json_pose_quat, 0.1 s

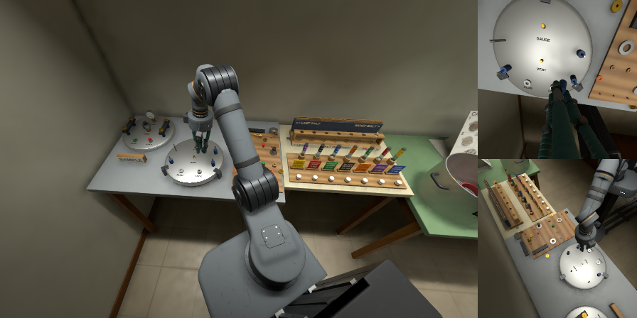R 622 11 162, -2 16 -99, 31 -94 -15, 22. Base. Head -28 51. Camera 7 133 832, 55 -29 -78, -47 -88 0
{"arm": {"position": [0.622, 0.011, 0.162], "rotation": [0.079, -0.984, -0.160, -0.001], "gripper": 0.022}, "base": [0.000, 0.000, 0.000], "head": [-0.490, 0.893]}

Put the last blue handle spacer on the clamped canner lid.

{"arm": {"position": [0.668, 0.043, 0.173], "rotation": [0.095, -0.994, -0.044, -0.023], "gripper": 0.014}}
